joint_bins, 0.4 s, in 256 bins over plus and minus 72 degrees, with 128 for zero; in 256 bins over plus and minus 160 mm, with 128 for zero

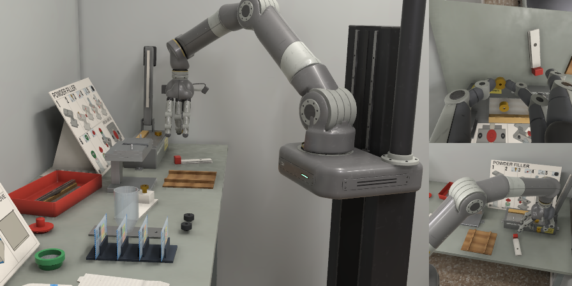R joints 75 45 8 70 -27 79 -158, 286 -629 103, 1 2 -100, 37 93 3, 18, tips 0 -22 175, 30 100 175, 0 19 178, -30 95 176. Torso joints 691. Base. Camera 819 1273 493, -32 -92 -22, -94 33 2

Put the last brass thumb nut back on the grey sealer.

115 118 130 141 131 125 148 5 128 128 128 128 128 128 128 129 128 128 128 128 128 128 128 128
